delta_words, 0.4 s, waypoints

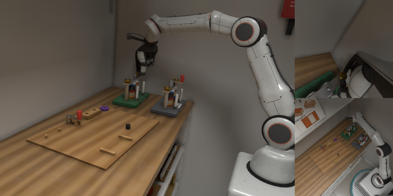R -12 301 1290, -1 100 -1, -21 1 98, 11, tips 23 42 155, 25 87 156, 9 62 92, -14 58 82, -30 58 74. Base. Camera 1276, 3 31 95, 100 -9 0

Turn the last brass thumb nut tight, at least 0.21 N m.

R left 1 up 1 near 1 tipaway 1 cw 16 open 2t500498500i500502500m500500500r500499501l500500502
